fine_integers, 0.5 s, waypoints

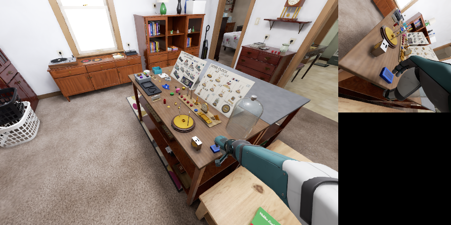R 395 467 83, 29 -3 -96, 27 96 5, 54, tips 15 13 124, 21 81 125, 4 81 125. Base. Head 63 40. Camera -21 249 666, 35 68 -64, 89 -45 0
39453,46722,8313,4011,28183,102,5352,1516,1265,12426,2082,8132,12518,433,8103,12502,0,0,0,11002,6996

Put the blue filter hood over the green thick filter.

43406,50398,5843,1218,26780,-280,5370,1520,1258,12425,2079,8128,12489,434,8114,12536,11,1,-3,10991,6995
